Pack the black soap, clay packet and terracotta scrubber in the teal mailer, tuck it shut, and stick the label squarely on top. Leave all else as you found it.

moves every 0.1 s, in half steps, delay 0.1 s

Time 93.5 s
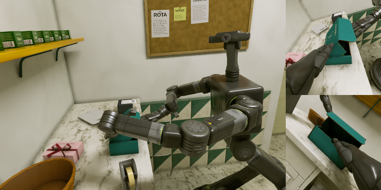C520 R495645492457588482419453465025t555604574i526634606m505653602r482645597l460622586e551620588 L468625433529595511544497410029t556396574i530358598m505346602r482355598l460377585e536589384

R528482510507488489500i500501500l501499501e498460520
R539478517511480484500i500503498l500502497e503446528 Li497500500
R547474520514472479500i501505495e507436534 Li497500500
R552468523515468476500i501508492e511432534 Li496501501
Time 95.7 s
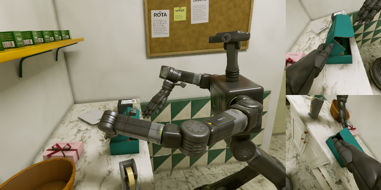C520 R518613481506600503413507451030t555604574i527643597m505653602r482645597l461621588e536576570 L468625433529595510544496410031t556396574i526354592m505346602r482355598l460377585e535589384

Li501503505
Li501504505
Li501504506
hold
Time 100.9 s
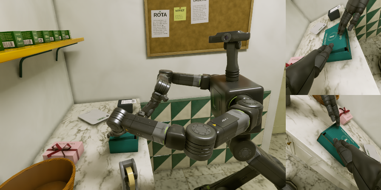C520 R501628480513599502402514483030t555604574i527643597m505654601r482645597l461621588e533581562 L469628434513599503541497409028t556396574i527358598m504349605r482355598l460377585e539589379

R506526500m499499501 L540462430517488526500m500497497
R504526501 L542464429520486527500e591508417
R503520501m499499501 L538472441516488524500e585506432
R503516503m499498502 L526478458512492517500
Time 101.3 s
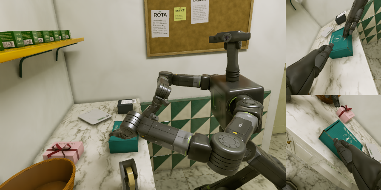C520 R502633480513599503402513483031t555604574i527643597m504655600r482645597l461621588e532584562 L475622422496599514547515413029t556396574i527357597m504346602r482355598l460377585e553590364

L514488479505496509500m500500499
hold
Lm500500499
Rm500496505
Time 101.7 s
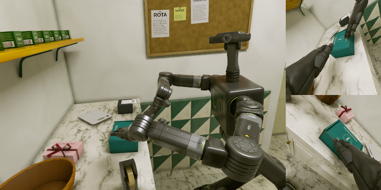C520 R502634480511599502402511483031t555604574i527643597m504656598r482645597l461621588e532586563 L478619418489598518549521415029t556396574i527357597m504347602r482355598l460377585e562591358

Lm500500501
R502488506m500495506e502486499
R503462509
R504436518m500494507 Lm500501500
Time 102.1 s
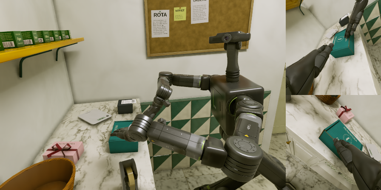C520 R502633480512599503402512483031t555604574i527643597m504655600r482645597l461621588e532585563 L477620418490598518549520415030t556396574i527357597m504346602r482355598l460377585e561591358

R504420526m500498502 Lm500500499
R501422535m500501499l500499501 L505496503m500500499
R498434539m500503497l499502497
R495456531
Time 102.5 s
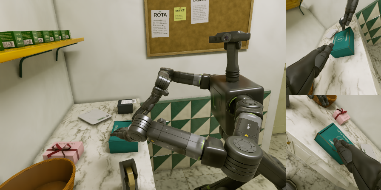C520 R502620485513599503402514483029t555604574i527643597m504651604r482645597l461620589e534579566 L477620418490598518548520415029t556396574i527357597m504347602r482355598l460377585e562590358

R497478518
hold
R503498501
hold
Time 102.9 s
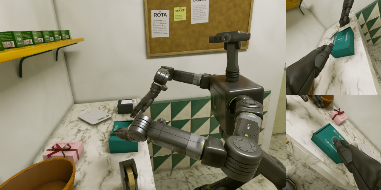C520 R502616488514599503402514483030t555604574i527643597m504654602r482645597l460621588e536577569 L477620418490598518549520415029t556396574i527357597m504347602r482355598l460377585e562590358

hold
hold
Rt506497502i500498503m500499501r500499500
Rt521476515i499489512m501491508r501485512l500501499
Rt519446534i498477521m502478517r503443523l503473515
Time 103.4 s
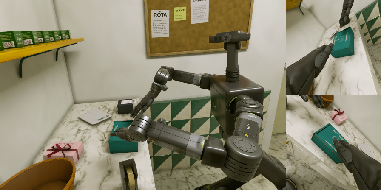C520 R502616488514599503402514483031t558602575i527643598m504653603r482644598l460621588e536576568 L477620418490598518549520415029t556396574i527357597m504347602r482355598l460377585e562590358

Rt493419545i497468522m502462520r506406498l513433507
Rt448408537i498477515m501463515r507413458l517422478
Rt446433518i499484508l512447457
Rt461462502m500489502l507482465
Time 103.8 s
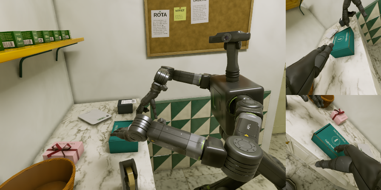C520 R502616488514599503402514483084t546513625i524612622m506613624r489543587l472545586e536576568 L477620418490598518549520415029t556396574i527357597m504347602r482355598l460377585e562590358

Rt486484497l504498488
Rt491494498r500501495l502500496
R501498508t494506501i500492502m500496500
R496498533500502506500t495514501i500487501m500491500l501501497
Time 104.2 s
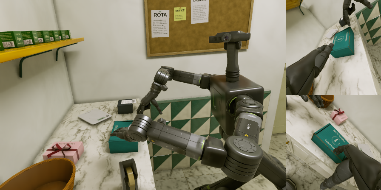C520 R502616488514599503402514483096t518488623i524606624m506606625r490540568l479538562e535576568 L477620418490598518549520415029t556396574i527357597m504347602r482355598l460377585e562590358

R491498562498502513500t498516501i500485501m500488500
R484498592498504520500t499512500i500489500m500488500e541506586
R483498607497504522500t500511500i500489500m500488500
R481498616497504522500t500513500i500489500m500488500
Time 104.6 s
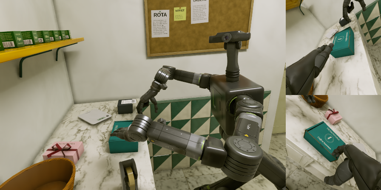C520 R499616500505600502401505484071t515505625i524589626m506593625r490541566l479539560e539578578 L477620418490598518549520415029t556396574i527357597m504347602r482355598l460377585e562590358

R481502616497504522500t500513500i500489500m500488500
R479500616497504524500t500511500i500488500m500488500
R479500614497504524500t500509500i500490500m500488500
R481500614497504524500t500502500i500494500m500493500
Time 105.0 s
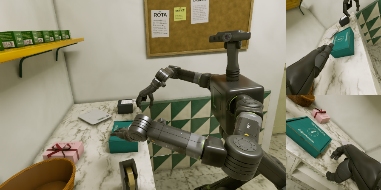C520 R494616521490599500401490487042t515520625i524575626m506578625r490541566l479539560e552582596 L477620418490598518549520415029t556396574i527357597m504347602r482355598l460377585e562590358

R479500616497504524500t500503500i500497500m500495500e588522570
R481500614497504524500i500498500m500499500e590522563
R479500614497504524500t501507498i500495499m500497499r500500499l500500499e592522556
R480500612497504524500t500502500i500499500m500499500r500499500l500499500e592520548
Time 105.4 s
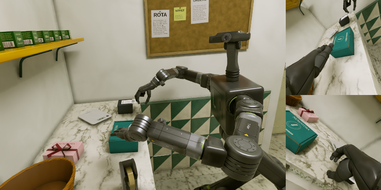C520 R490617543474597498404474490033t515523625i524570626m506572625r490541566l479539560e569587610 L477620418490598518549520415029t556396574i527357597m504347602r482355598l460377585e562590358

R479500614497504524500t500499500i500501500m500498500l500500501
R481502614497504524500r500500501l500500501
R479502614497504524500
R479500614497504524500
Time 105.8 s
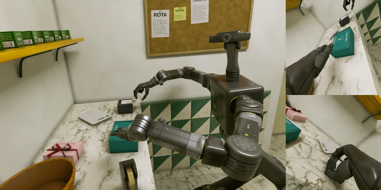C520 R485617564460592497409460493031t515524624i524570625m506570625r490540566l479539560e585590617 L477620418490598518549520415029t556396574i527357597m504347602r482355598l460377585e562590358

R479500608497504522500
R484500594498502520500
R489500569499502515500
R494498540
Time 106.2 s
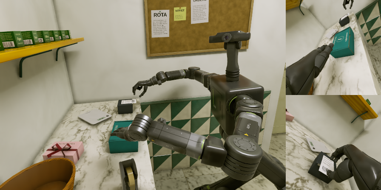C520 R480617583448585497415448495032t515523624i524570625m506570625r490540566l479539560e596592620 L477620418490598517549520415029t556396574i527357597m504347602r482355598l460377585e562590358

hold
hold
hold
hold
hold
